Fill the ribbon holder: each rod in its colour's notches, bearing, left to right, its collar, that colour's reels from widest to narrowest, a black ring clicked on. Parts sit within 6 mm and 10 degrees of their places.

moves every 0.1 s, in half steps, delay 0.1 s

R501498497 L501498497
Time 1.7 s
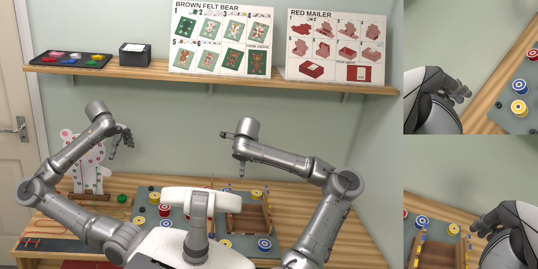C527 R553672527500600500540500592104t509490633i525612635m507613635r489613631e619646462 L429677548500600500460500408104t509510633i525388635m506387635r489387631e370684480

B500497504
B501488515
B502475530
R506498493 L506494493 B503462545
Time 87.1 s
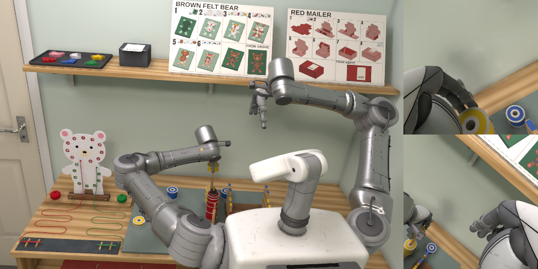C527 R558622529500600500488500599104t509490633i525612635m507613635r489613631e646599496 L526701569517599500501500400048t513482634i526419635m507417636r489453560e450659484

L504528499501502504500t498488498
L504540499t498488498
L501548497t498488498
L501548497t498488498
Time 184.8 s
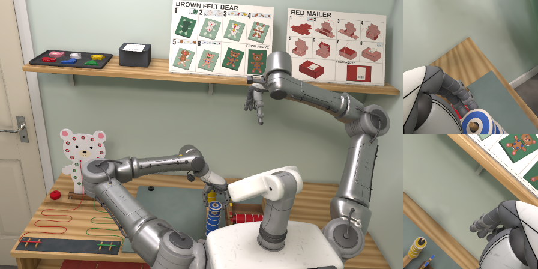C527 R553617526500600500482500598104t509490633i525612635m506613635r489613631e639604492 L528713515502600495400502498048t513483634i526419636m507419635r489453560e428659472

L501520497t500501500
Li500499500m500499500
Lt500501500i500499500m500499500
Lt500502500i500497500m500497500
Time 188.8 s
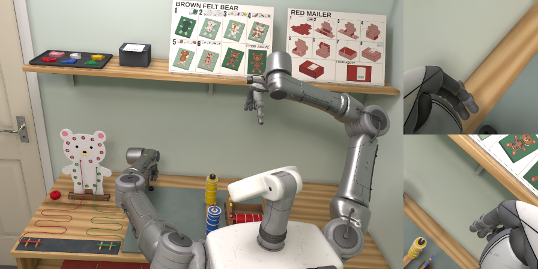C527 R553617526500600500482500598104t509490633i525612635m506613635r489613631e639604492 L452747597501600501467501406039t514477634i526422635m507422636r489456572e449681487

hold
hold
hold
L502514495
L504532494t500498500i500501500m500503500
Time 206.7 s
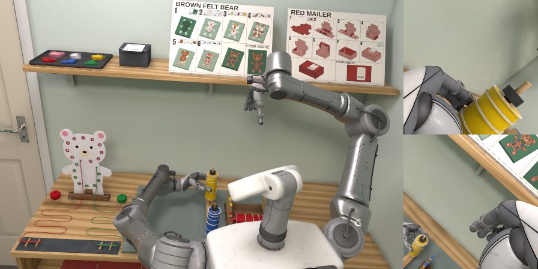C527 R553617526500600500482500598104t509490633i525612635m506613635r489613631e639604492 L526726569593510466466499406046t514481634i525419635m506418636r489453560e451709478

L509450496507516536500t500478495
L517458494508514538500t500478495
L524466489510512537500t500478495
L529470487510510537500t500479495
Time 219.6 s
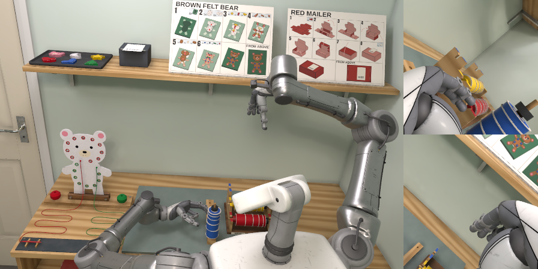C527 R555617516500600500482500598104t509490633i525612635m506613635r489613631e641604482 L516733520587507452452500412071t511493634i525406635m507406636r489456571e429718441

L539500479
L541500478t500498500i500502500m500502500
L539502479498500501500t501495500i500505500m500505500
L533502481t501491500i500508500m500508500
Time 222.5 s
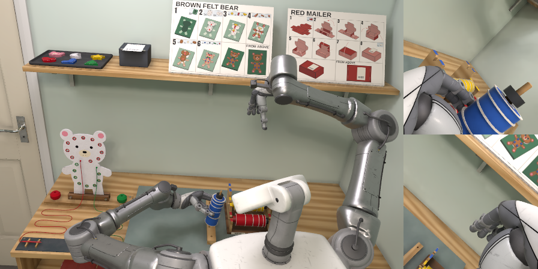C527 R555617516500600500482500598104t509490633i525612635m506613635r489613631e641604482 L528718516585526455455493411047t514481634i526419635m507417635r489454560e421697446

L539476541509492540500t501479496
L546480547509492540500t501479496
L549484550509492540500t501479496
L549486550509492540500t501479496
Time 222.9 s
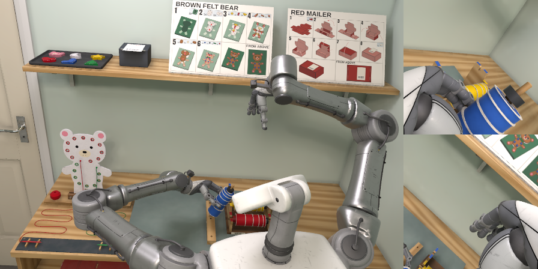C527 R555617516500600500482500598104t509490633i525612635m506613635r489613631e641604482 L535714525577551461462487408047t514481634i526419635m507417635r489454560e425675457

L546490547507492540500t501479496e569420559
L544492543507490540500t501479496e574430555
L542492542509490540500t501479496e577440550
L543492541509492540500t501479496e582452548
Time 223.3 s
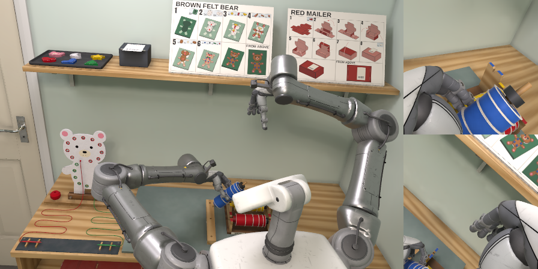C527 R555617516500600500482500598104t509490633i525612635m506613635r489613631e641604482 L544713535562572467472482406047t514481634i526419635m507417635r489454560e438657469

L543492541509492540500t501479496e590456547
L546494543509492540500t501479496e598460544
L546494543509492540500t501479496e605462541
L547494546506492538500t501479496e615470538
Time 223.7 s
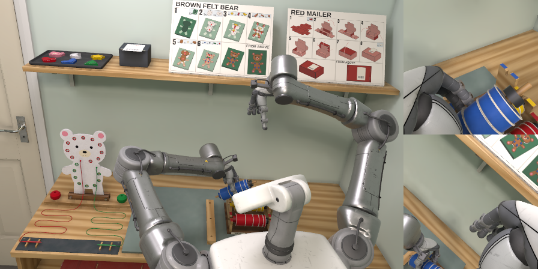C527 R555617516500600500482500598104t509490633i525612635m506613635r489613631e641604482 L551712544542587475482481404047t514481634i526419635m507417635r489454560e456647478

L552494553506492538500t501479496e629476535
L559498561508494538500t501479496
L568496568509494540500t501479496
L561502560509492540500t501479496
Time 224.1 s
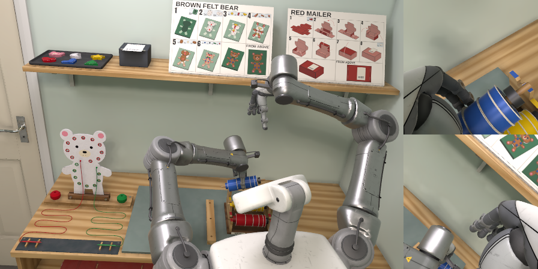C527 R555617516500600500482500598104t509490633i525612635m506613635r489613631e641604482 L561712556518596480492482402047t514481634i526419635m507417635r489454560e480641484

L548508542508492538500t501479496
L527522522506494528500t501479496
L512538504503498514500t501479496
L501540497t501479496m499512498
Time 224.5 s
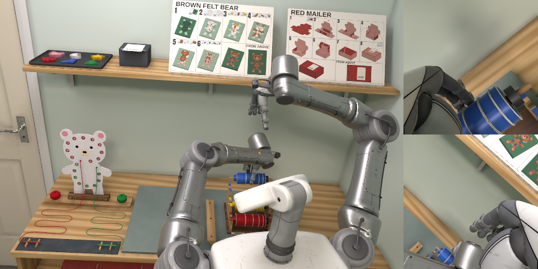C527 R556617516500600500482500598104t509490633i525612635m506613635r489613631e641604482 L570714566495599485501485401047t514480634i526419635m507417635r489454560e508645486

L497524497t501479496
Lt501479496
Lt501479496m500512497
Lt501479496
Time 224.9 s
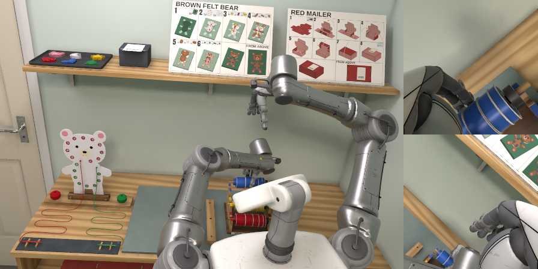C527 R555617516500600500482500598104t509490633i525612635m506613635r489613631e641604482 L570719567493599486501486401047t514480634i526419635m506417636r489454560e510648487

Lt501479496
Lt501479496
L494496496t501479496
Lt501479496
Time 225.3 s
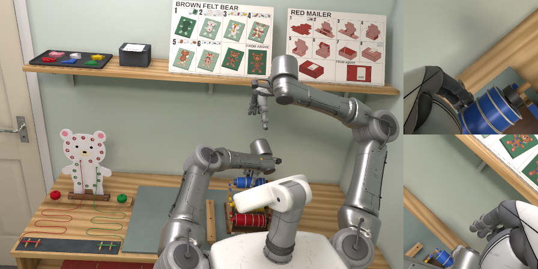C527 R556617516500600500482500598104t509490633i525612635m506613635r489613631e641604482 L570719567493599486501486401047t514480634i526419635m507417636r489454560e510648487

L496496495t501479496
Lt501479496
Lt501479496
L497500497t501479496
L497510497500498504500t501479496e516510498
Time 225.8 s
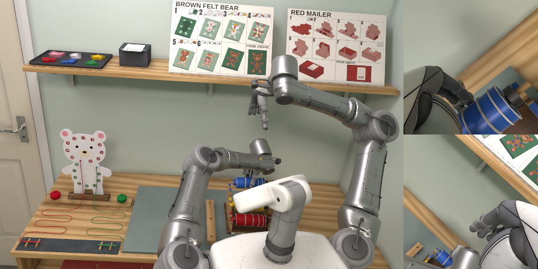C527 R556617516500600500482500598104t509490633i525612635m506613635r489613631e641604482 L570719566493599486501486401047t514480634i526419635m507417636r489454560e509648487

L496520495500498506500t501479496e522514500
L498524494500498506500t501479496e519516499
L498526494t500479496
L499524496t500479496
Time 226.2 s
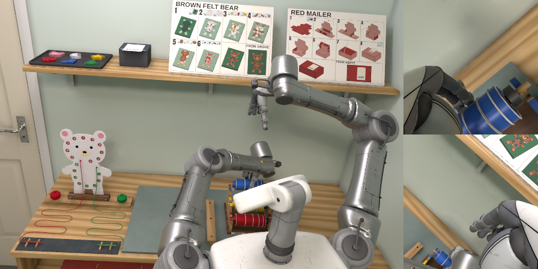C527 R556617516500600500482500598104t509490633i525612635m506613635r489613631e641604482 L570723566490598485503486401047t514480634i526419635m507417636r489454560e511649487

L497524497t500484498i499507499m500509498
L497522497t500495499i500502499m500503499
L499520496t500500499i500499500m500499500
L499512496t500501500
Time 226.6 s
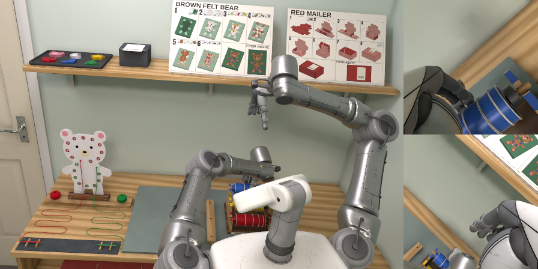C527 R556617516500600500482500598104t509490633i525612635m506613635r489613631e641604482 L569729566489598485503486401048t513481634i526419635m507417636r489454560e512653487

Li500499500
L499496496t500501500m500499500
Lt500502500i500497500m500497500
Lt499505500i499493500m500494500r500501503
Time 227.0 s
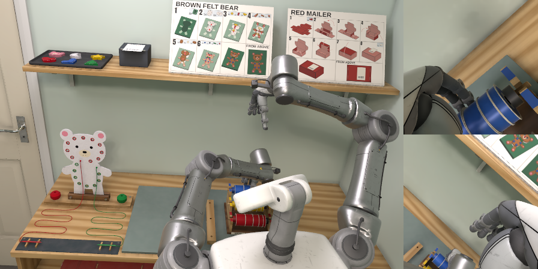C527 R556617516500600500482500598104t509490633i525612635m506613635r489613631e641604482 L569730566489598485503486401051t513483634i526417635m507415636r489454560e512654487

Lt499504500i499495500m500496500r500502506
Lt500502500m500499499r500503507
Lr500501506
Lm500501500r500500505
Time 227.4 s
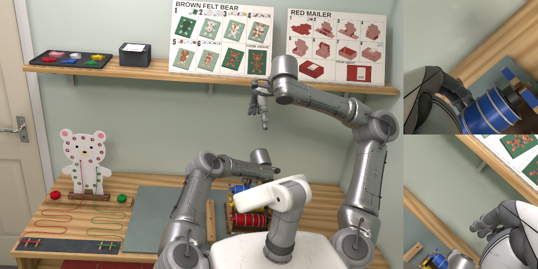C527 R556617516500600500482500598104t509490633i525612635m506613635r489613631e641604482 L570730566489598485503486401060t512487634i525411635m507410636r489456566e512654487

hold
L497492497r500500502
L497472497
L494446496t500502500i500498500m500498500
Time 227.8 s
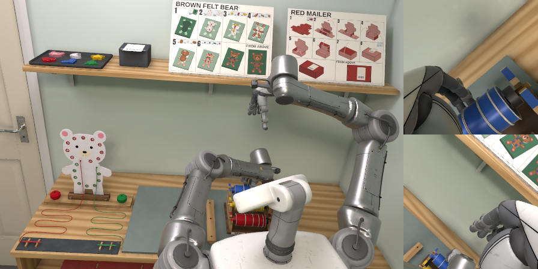C527 R556617516500600500482500598104t509490633i525612635m506613635r489613631e641604482 L569730566489598485503486401060t512487634i525411635m507411635r489456571e512654487

L475426490t499505500i500495500m500494500e473456495
L449422485t499508500i500492500m500491500e448442494
L425428481t498510500i500490500m500490500e426438490
L409436479t498511500i500489500m500490500e412446488
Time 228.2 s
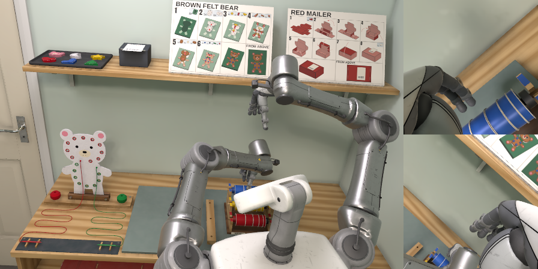C527 R556617516500600500481500598104t509490633i525612635m506613635r489613631e641604482 L565717565489598486503486401070t512492634i525406635m507405636r489456571e505644486

L401444475t498511500i500489500m500490500e406454484
L401448475t498510500i500490500m500489500e409458479
L401450475t499507499e413462473
L401448475i500497499e416466470
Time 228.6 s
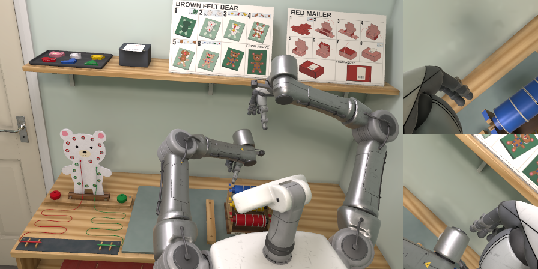C527 R555617516500600500482500598104t509490633i525612635m506613635r489613631e641604482 L546706561490598486503486401099t509506634i525391635m507392636r489456571e486633483

L398448474e417470467
L401448475t500501500i500499500m500499500e420472464
L401450475e426474462
L408454477e434480461
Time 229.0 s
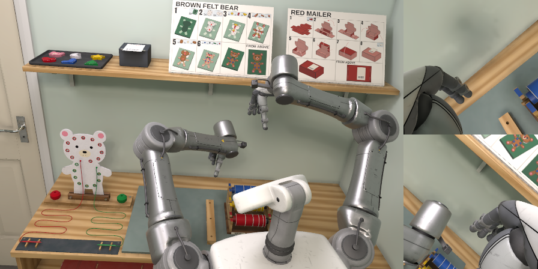C527 R556617516500600500482500598104t509490633i525612635m506613635r489613631e641604482 L526695556490598486503486401104t509510633i526388635m507388636r489456571e468625475

L425462481e449486468
L448472486
L476486492
L492494497
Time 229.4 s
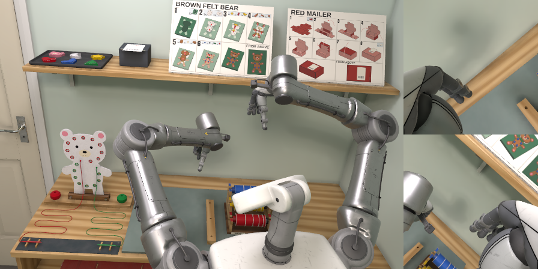C527 R555617516500600500482500598104t509490633i525612635m506613635r489613631e641604482 L511688553490598486503486401104t509510633i526388635m507387636r489456571e456621468

hold
hold
hold
hold
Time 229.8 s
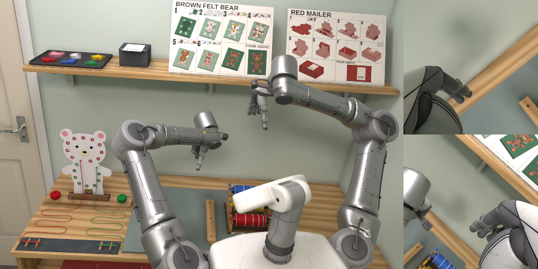C527 R555617516500600500482500598104t509490633i525612635m506613635r489613631e641604482 L510687553489598485503486401104t509510633i526388635m507387636r489456571e456621468

L501500497
hold
hold
L501498497
hold
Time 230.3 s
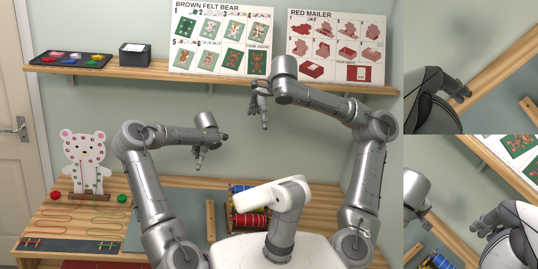C527 R555617516500600500482500598104t509490633i525612635m506613635r489613631e641604482 L510688553489598485503486401104t509510633i526388635m507387636r489456571e456621468

hold
hold
hold
hold
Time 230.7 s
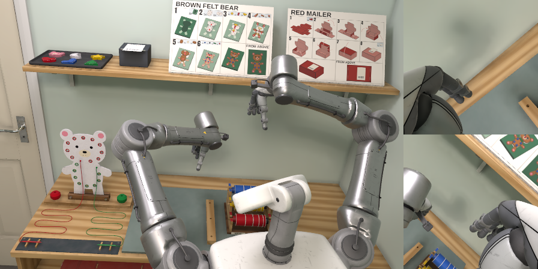C527 R555617516500600500482500598104t509490633i525612635m506613635r489613631e641604482 L510688553489598485503486401104t509510633i526388635m507387636r489456571e456621468

hold
hold
hold
hold
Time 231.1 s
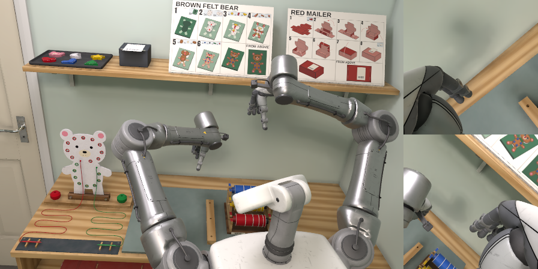C527 R555617516500600500482500598104t509490633i525612635m506613635r489613631e641604482 L510688553489598485503486401104t509510633i526388635m507387636r489456571e456621468

done
